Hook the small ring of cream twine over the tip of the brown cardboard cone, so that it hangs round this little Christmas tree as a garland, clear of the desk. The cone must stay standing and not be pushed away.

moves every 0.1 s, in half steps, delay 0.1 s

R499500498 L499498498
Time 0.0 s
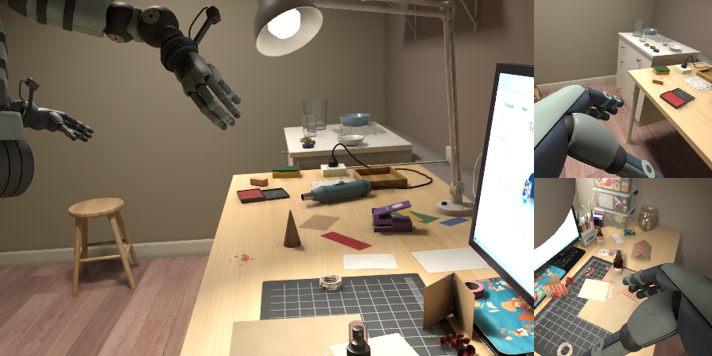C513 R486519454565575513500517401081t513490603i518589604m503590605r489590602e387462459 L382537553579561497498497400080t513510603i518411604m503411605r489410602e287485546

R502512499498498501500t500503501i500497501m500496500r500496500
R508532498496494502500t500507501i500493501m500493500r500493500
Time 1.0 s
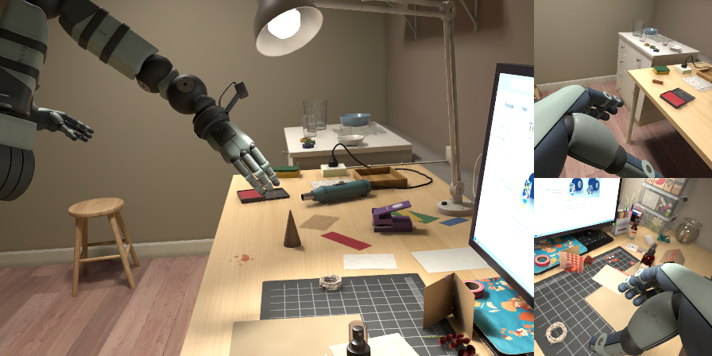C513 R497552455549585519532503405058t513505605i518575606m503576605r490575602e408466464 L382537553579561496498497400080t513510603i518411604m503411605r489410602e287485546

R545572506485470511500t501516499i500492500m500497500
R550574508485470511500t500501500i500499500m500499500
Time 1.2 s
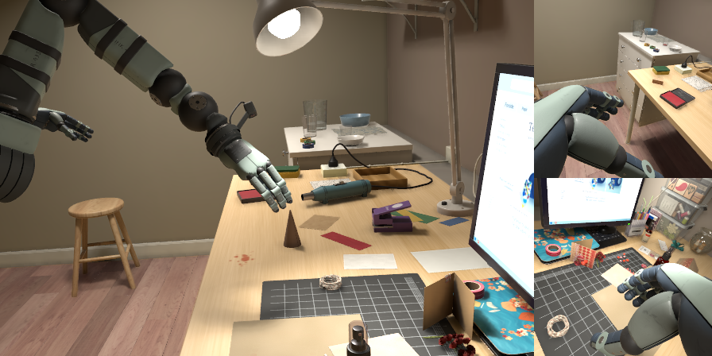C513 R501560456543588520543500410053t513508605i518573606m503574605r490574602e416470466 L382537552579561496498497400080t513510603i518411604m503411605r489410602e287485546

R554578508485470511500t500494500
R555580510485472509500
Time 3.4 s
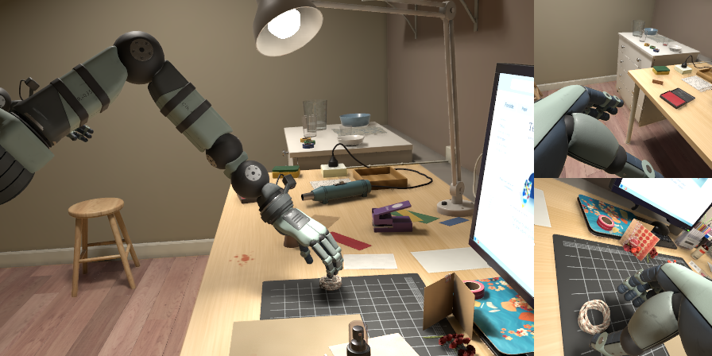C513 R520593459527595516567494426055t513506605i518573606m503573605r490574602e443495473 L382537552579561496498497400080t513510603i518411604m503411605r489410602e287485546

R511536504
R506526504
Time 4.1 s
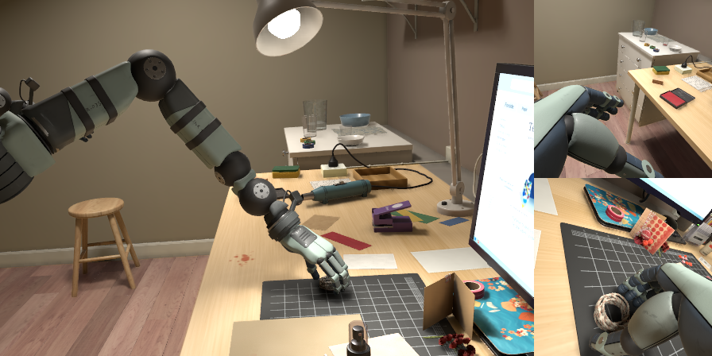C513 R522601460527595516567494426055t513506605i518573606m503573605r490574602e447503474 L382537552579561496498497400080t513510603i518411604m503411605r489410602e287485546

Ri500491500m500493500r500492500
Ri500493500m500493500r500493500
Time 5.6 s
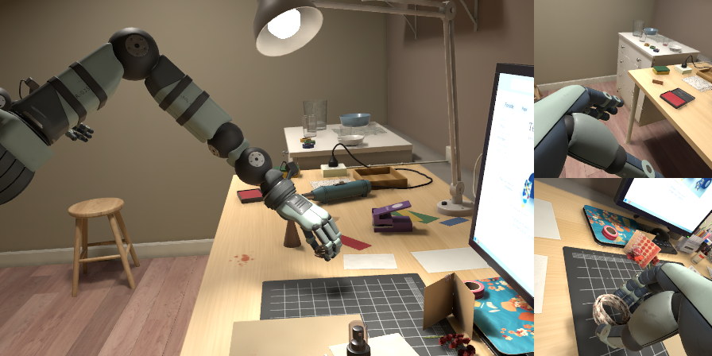C513 R521587464527595517567494426034t513516605i518562606m503562605r490563602e440493474 L382537552579561496498497400080t513510603i518411604m503411605r489410602e287485546

hold
hold
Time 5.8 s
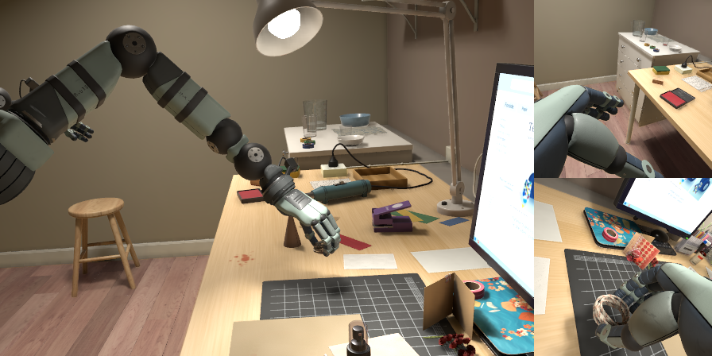C513 R521585466527595516567494426034t513516605i518562606m503562605r490563602e439493474 L382537553579561496498497400080t513510603i518411604m503411605r489410602e287485546

R492488517500498500500
R487476535500496500500
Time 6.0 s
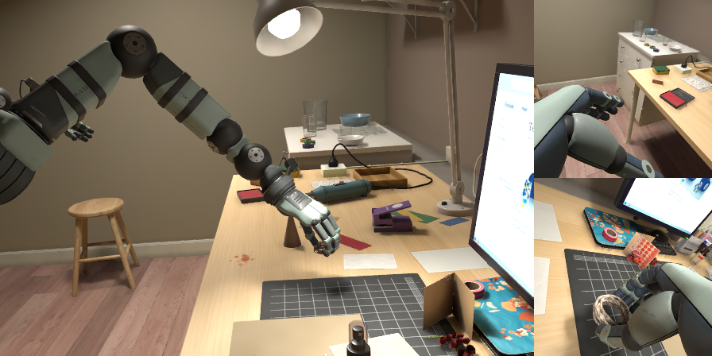C513 R521585466527595517567494426034t513516605i518562606m503562605r490563602e439493474 L382537552579561496498497400080t513510603i518411604m503411605r489410602e287485546

R481466555499494498500
R477462568499492498500
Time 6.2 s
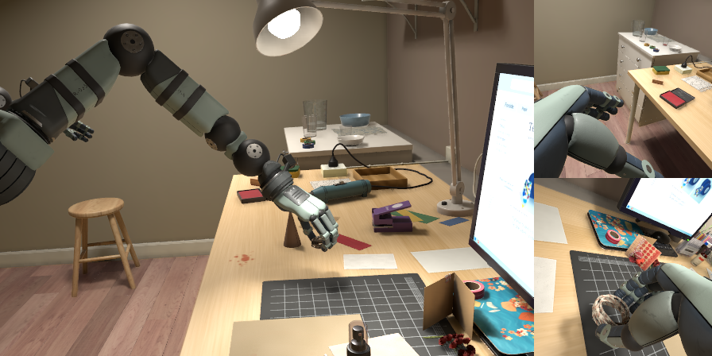C513 R520583469527595517568494427034t513516605i518562606m503562605r490563602e437491476 L382537552579561497498497400080t513510603i518411604m503411605r489410602e287485546

R473462579502490499500
R473466583502488499500
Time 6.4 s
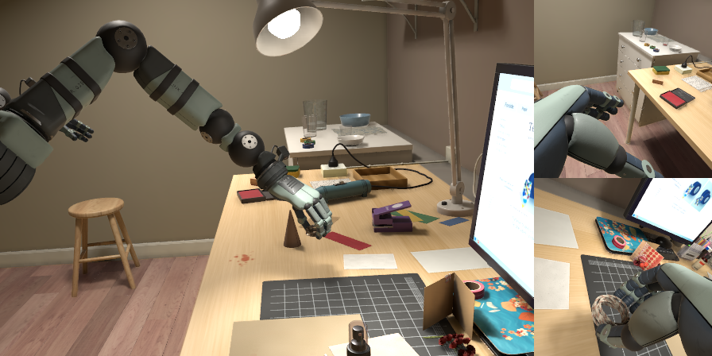C513 R518580475527595517569493428034t513516605i518562606m503562605r490563602e433490478 L382537552579561497498497400080t513510603i518411604m503411605r489410602e287485546

R473474588500486500500
R472480590500486500500
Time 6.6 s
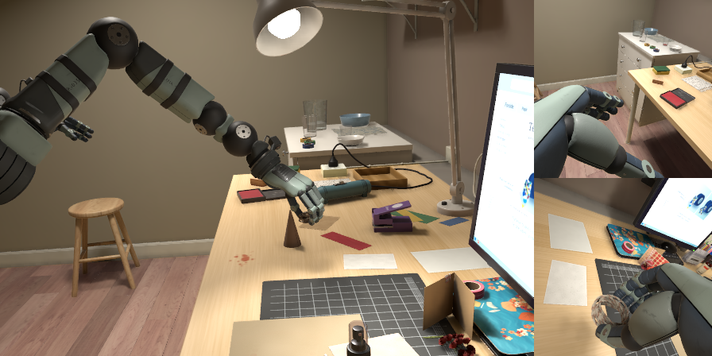C513 R515576486527594519573493432034t513516605i518562606m503562605r490563602e429488480 L382537553579561496498497400080t513510603i518411604m503411605r489410602e287485546

R471488589500486500500
R473492583500488500500
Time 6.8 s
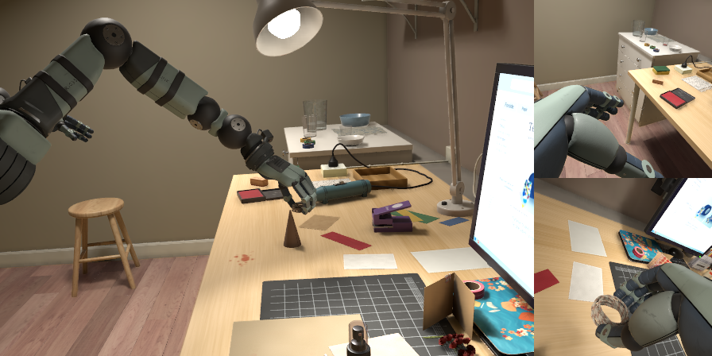C513 R512573496525595521577493436034t513516605i518562606m503562605r490563602e426488483 L382537553579561496498497400080t513510603i518411604m503411605r489410602e287485546

R477496573502492499500
R481498559502494499500
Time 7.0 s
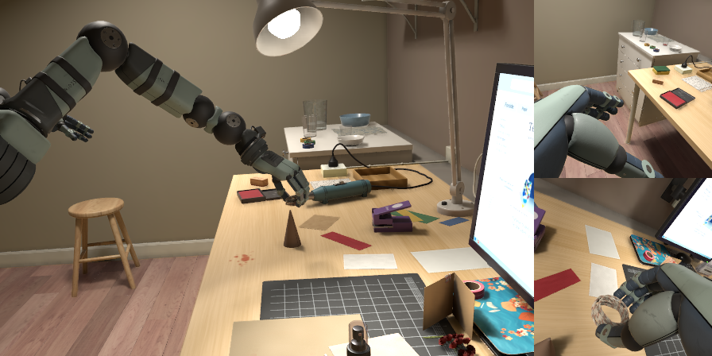C513 R510573506524595521580493440034t513516605i518562606m503562605r490563602e423489486 L382537553579561496498497400080t513510603i518411604m503411605r489410602e287485546

R485500544
R488498532500496500500
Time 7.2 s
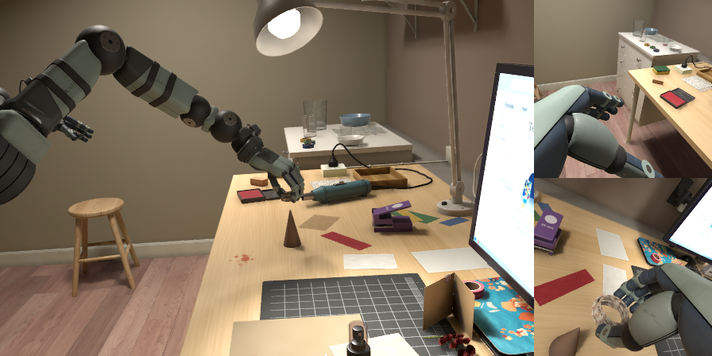C513 R508573513524594522581493441034t513516605i518562606m503562605r490563602e422491489 L382537553579561496498497400080t513510603i518411604m503411605r489410602e287485546

R492498517
hold
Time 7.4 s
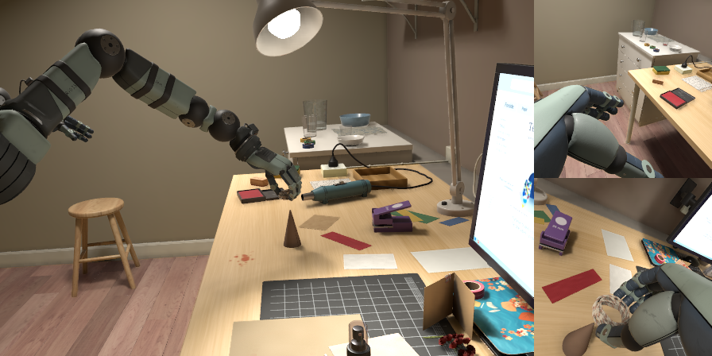C513 R507573516524594523581493442034t513516605i518562606m503562605r490563602e421492490 L382537553579561496498497400080t513510603i518411604m503411605r489410602e287485546

hold
hold
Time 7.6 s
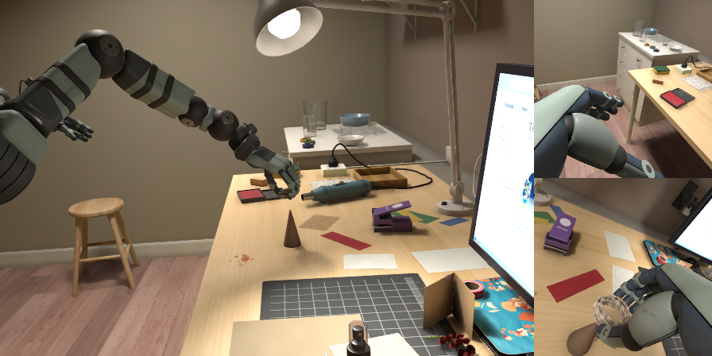C513 R506573517524594523582493443033t513516605i518562606m503562605r490563602e420492490 L382537553579561496498497400080t513510603i518411604m503411605r489410602e287485546

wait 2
R500500496
hold
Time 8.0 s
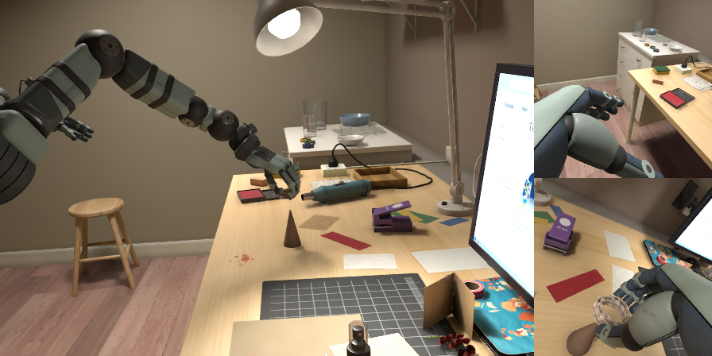C513 R506573517524594523582493443033t513516605i518562606m503562605r490563602e420492490 L382537553579561496498497400080t513510603i518411604m503411605r489410602e287485546

hold
hold
R503512501
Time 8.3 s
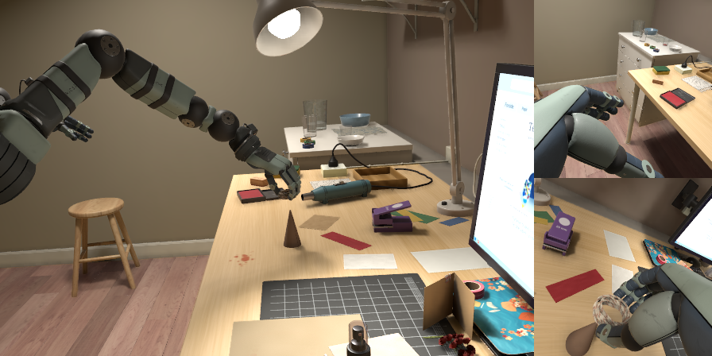C513 R506573517524594523582493443033t513516605i518562606m503562605r490563602e421492490 L382537553579561496498497400080t513510603i518411604m503411605r489410602e287485546

R505526502
R505538502
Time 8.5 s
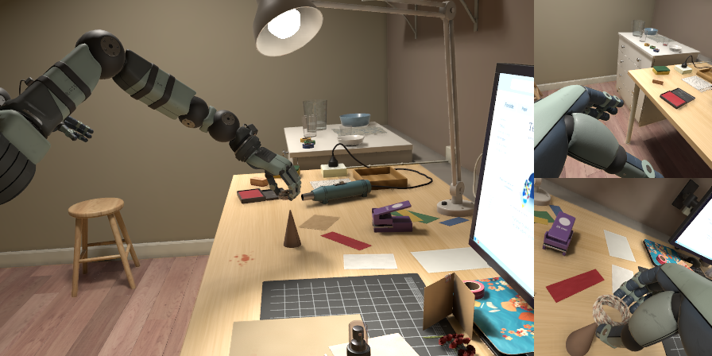C513 R507573517524594523582493443033t513516605i518562606m503562605r490563602e421493490 L382537553579561496498497400080t513510603i518411604m503411605r489410602e287485546

R503546501
R499550498
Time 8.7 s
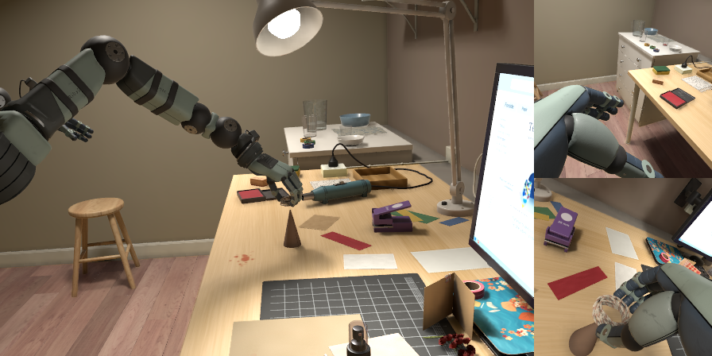C513 R507578517524594523582493443033t513516605i518562606m503562605r490563602e423496491 L382537553579561496498497400080t513510603i518411604m503411605r489410602e287485546

R499550498
R499546498
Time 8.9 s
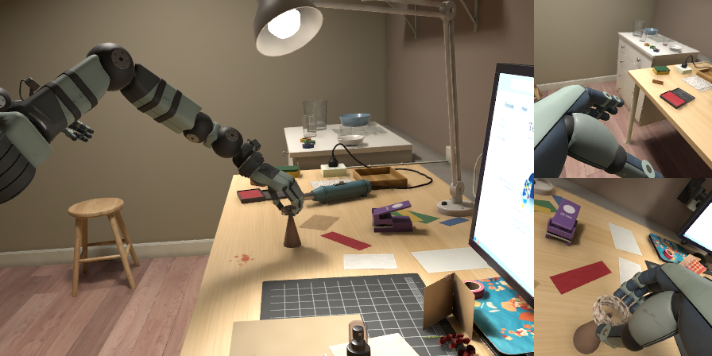C513 R508584517524594523582493443033t513516605i518562606m503562605r490563602e424499493 L382537553579561496498497400080t513510603i518411604m503411605r489410602e287485546

R497538499
R497528499
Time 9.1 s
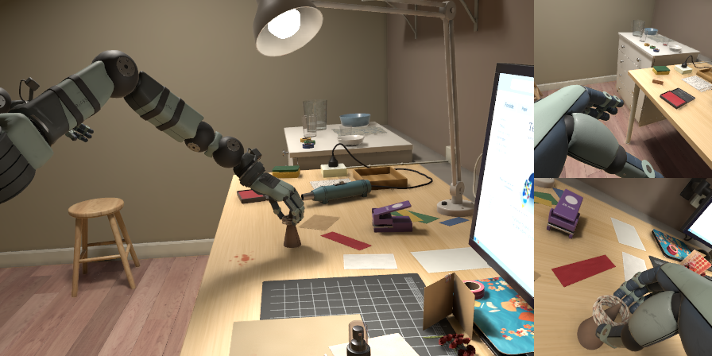C513 R508588517524594523582493443033t513516605i518562606m503562605r490563602e425503494 L382537553579561496498497400080t513510603i518411604m503411605r489410602e287485546

R499518498
R499508498
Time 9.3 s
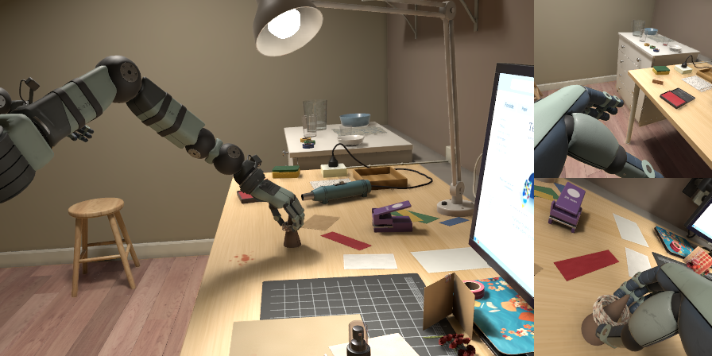C513 R508592518524594523582493443034t513516605i518562606m503562605r490563602e426505494 L382537553579561496498497400080t513510603i518411604m503411605r489410602e287485546

hold
hold
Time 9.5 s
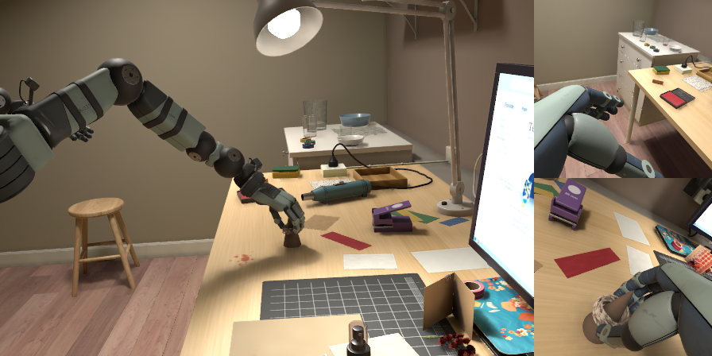C513 R508593517524594523582493443034t513516605i518562606m503562605r490563602e426506494 L382537553579561496498497400080t513510603i518411604m503411605r489410602e287485546

hold
hold
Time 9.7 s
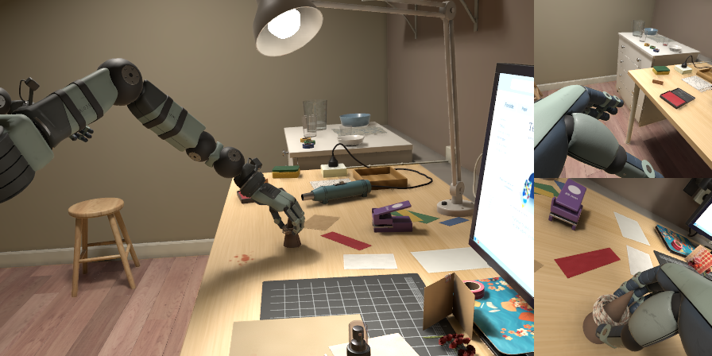C513 R508593517524594523582493443034t513516605i518562606m503562605r490563602e426506494 L382537553579561496498497400080t513510603i518411604m503411605r489410602e287485546

hold
R498498501
hold
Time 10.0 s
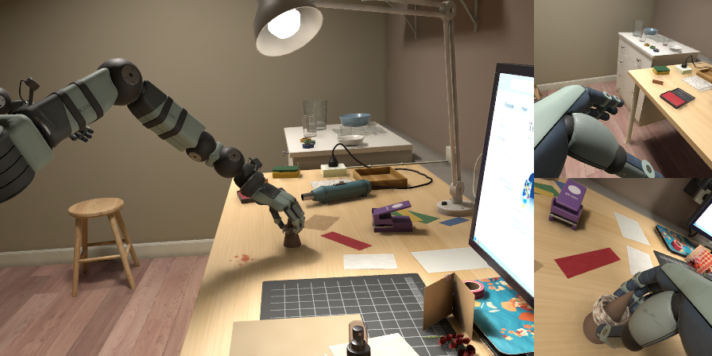C513 R508593517524594523582493443034t513516605i518562606m503562605r490563602e426506494 L382537553579561496498497400080t513510603i518411604m503411605r489410602e287485546

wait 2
Rt500497500i500504500m500504500r500504500
Rt500493500i500507500m500507500r500507500
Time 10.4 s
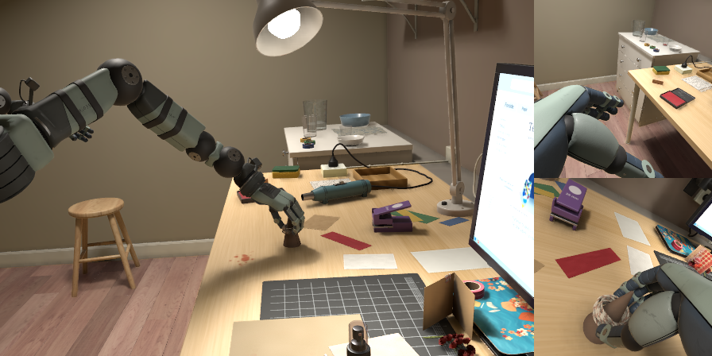C513 R508593518524594523582493443034t513516605i518562606m503562605r490563602e426506495 L382537553579561496498497400080t513510603i518411604m503411605r489410602e287485546

Rt500490500i500510500m500510500r500510500
Rt500489500i500511500m500511500r500511500
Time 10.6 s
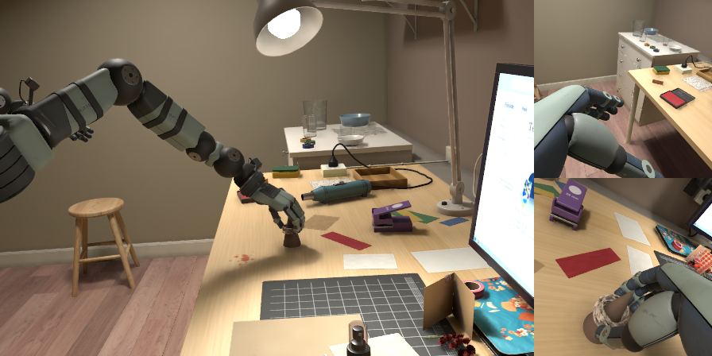C513 R508593518524594523582493443037t513515605i518564606m503564605r490564602e426506495 L382537553579561496498497400080t513510603i518411604m503411605r489410602e287485546

Rt500488500i500511500m500511500r500511500
Rt500488500i500511500m500511500r500511500
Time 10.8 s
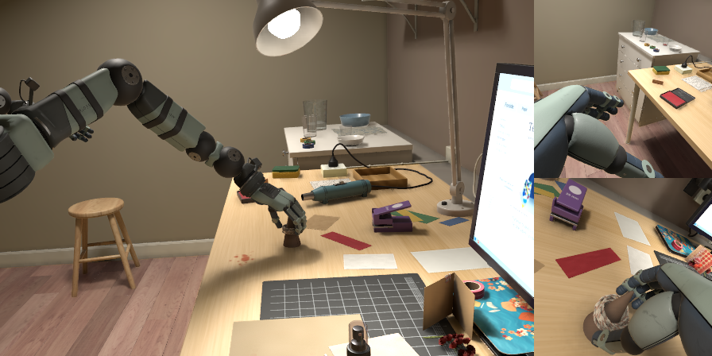C513 R508593518524594523582493443052t513507605i518572606m503572606r490572602e426506495 L382537553579561496498497400080t513510603i518411604m503411605r489410602e287485546

Rm500508500r500508500
hold
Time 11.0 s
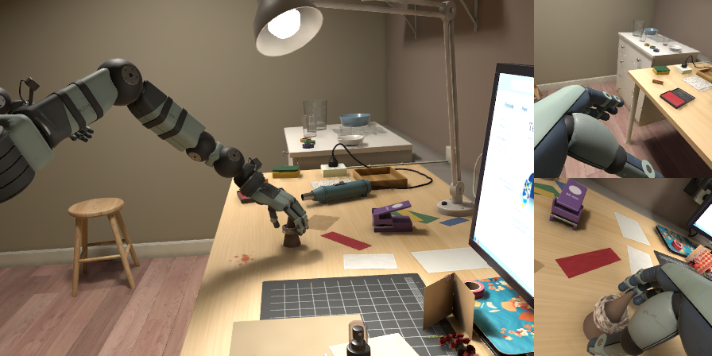C513 R508593518524594523582493443063t513502605i518577606m503577606r490578602e426506495 L382537553579561496498497400080t513510603i518411604m503411605r489410602e287485546

hold
hold
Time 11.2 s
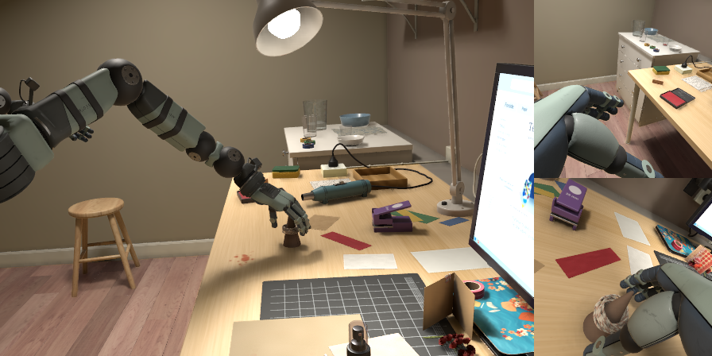C513 R508593518524594523582493443075t513495605i518583606m503583606r490583603e426506495 L382537553579561496498497400080t513510603i518411604m503411605r489410602e287485546

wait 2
R498494496
R495484494
R491468491
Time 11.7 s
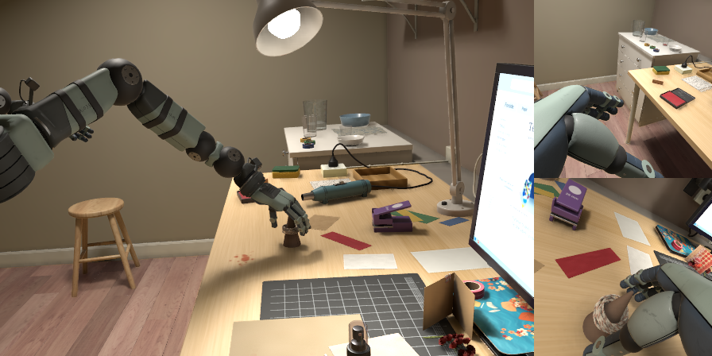C513 R508593518524594523582493443076t513495605i518583606m503583606r489584603e426505494 L382537553579561496498497400080t513510603i518411604m503411605r489410602e287485546

R487452486e479462492
R479436479e472448487
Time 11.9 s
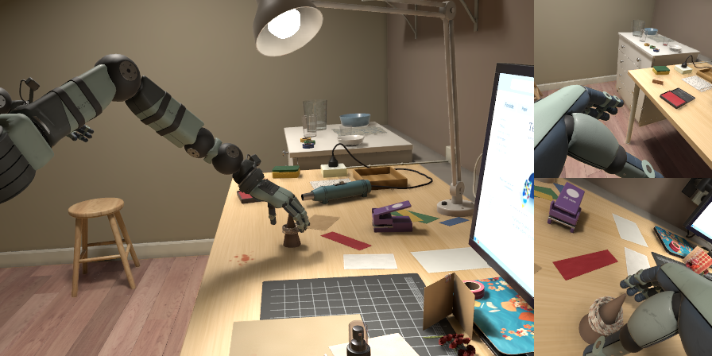C513 R507591517524594523582493443076t513495605i518583606m503583606r489584603e425503494 L382537553579561496498497400080t513510603i518411604m503411605r489410602e287485546

R470426468e465434477
R463428462e462434471
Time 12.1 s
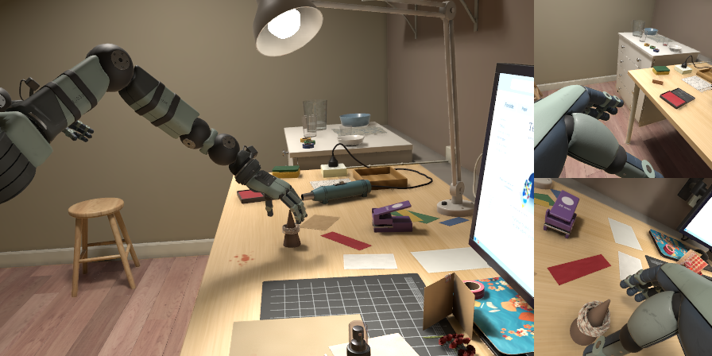C513 R505584515524594523582493443076t513495605i518583606m503583606r490584603e422497492 L382537553579561496498497400080t513510603i518411604m503411605r489410602e287484546

R461440459e463442473
R464454461e467454476
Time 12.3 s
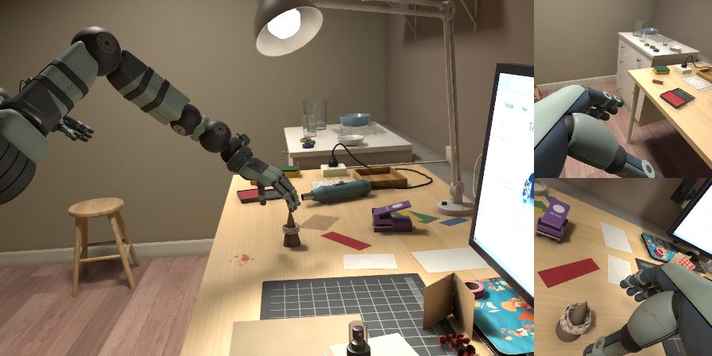C513 R502578512524594523582493443076t513495605i518583606m503583606r490584603e418489489 L382537553579561496498497400080t513510603i518411604m503411605r489410602e287485546

R470468470
R479482479
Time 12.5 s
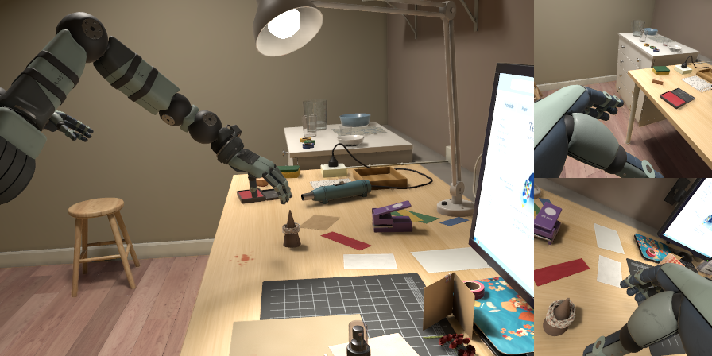C513 R497571507524594523582493443076t513495605i518583606m503583606r490584603e414483486 L382537552580561496498497400080t513510603i518411604m503411605r489410602e287485546

hold
hold
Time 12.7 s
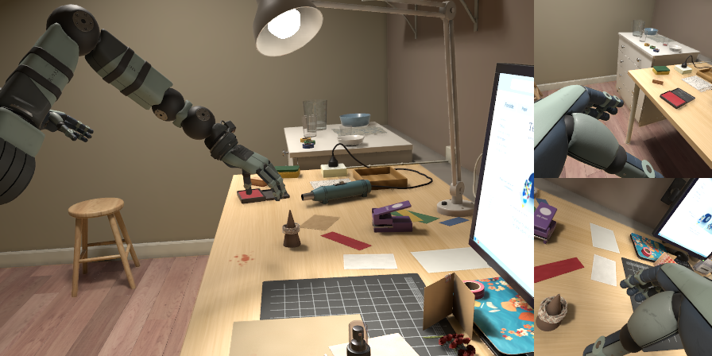C513 R494568505524594523582493443076t513495605i518583606m503583606r490584603e412481484 L382537553579561496498497400080t513510603i518411604m503411605r489410602e287485546

hold
R499498498
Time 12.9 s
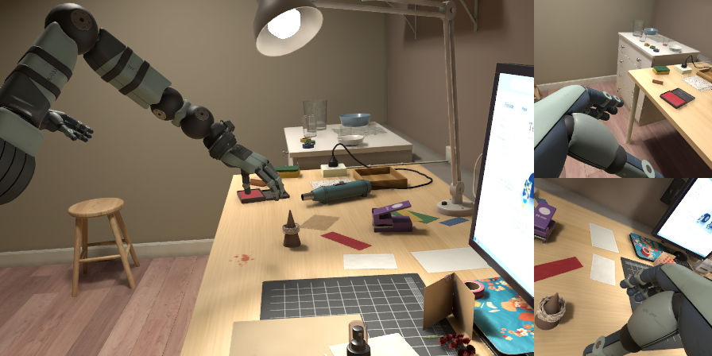C513 R494568505524594523582493443076t513495605i518583606m503583606r490584603e412481484 L382537553579561496498497400080t513510603i518411604m503411605r489410602e287485546

hold
hold
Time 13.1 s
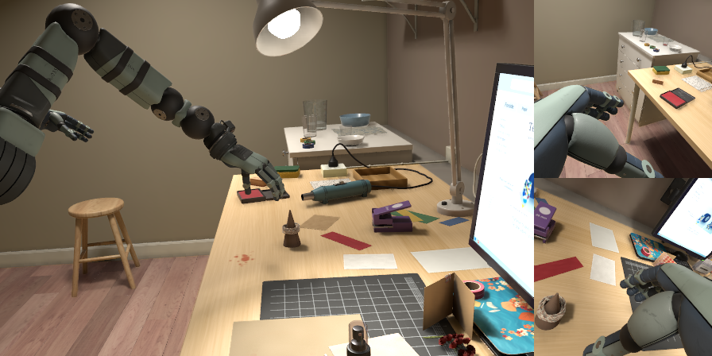C513 R494569505524594523582493443076t513495605i518583606m503583606r490584603e412481484 L382537553579561496498497400080t513510603i518411604m503411605r489410602e287485546

hold
hold
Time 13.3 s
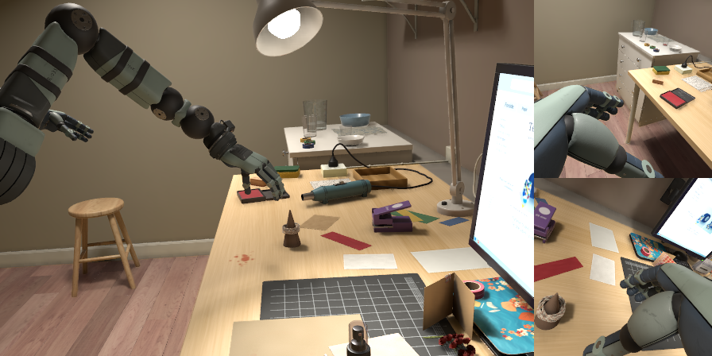C513 R494568505524594523582493443076t513495605i518583606m503583606r490584603e411481484 L382537553579561496498497400080t513510603i518411604m503411605r489410602e287485546

hold
hold
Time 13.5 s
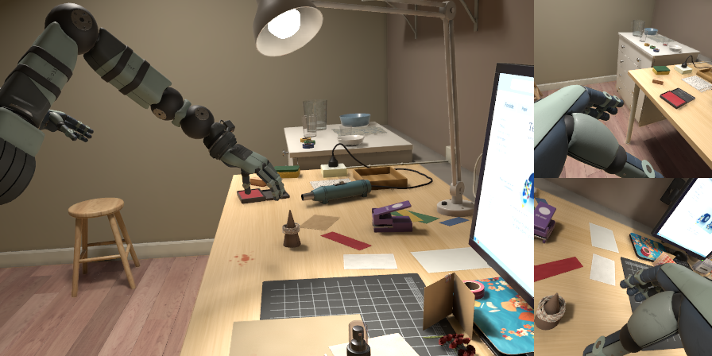C513 R494568505524594523582493443076t513495605i518583606m503583606r490584603e411481484 L382537553579561496498497400080t513510603i518411604m503411605r489410602e287485546

hold
hold
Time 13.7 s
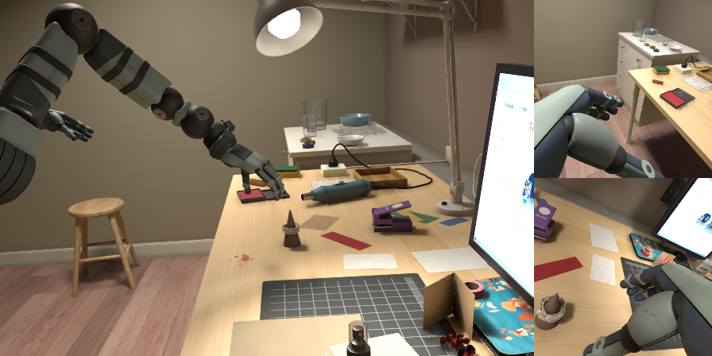C513 R494568505524594523582493443076t513495605i518583606m503583606r490584603e411481484 L382537553579561496498497400080t513510603i518411604m503411605r489410602e287485546

done
